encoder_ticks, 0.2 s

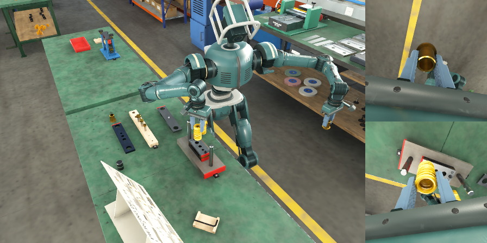R joints 92 64 -69 104 -83 112 88, 425 -329 253, -1 0 -100, -73 -68 1, 35. L joints 79 67 -77 97 86 -93 -136, 459 378 121, 0 0 -100, 25 -97 0, 29. Torso joints 382. Base. Camera 1389 -662 1067, -77 21 -61, 29 96 -4
3094,2772,1258,3226,1102,3320,3052,35,2943,2810,1171,3149,3026,989,500,29,382,0,0,2048

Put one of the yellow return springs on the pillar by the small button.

3177,2680,1144,3166,1116,3268,3114,0,2944,2811,1172,3150,3026,989,500,1,383,0,0,2048
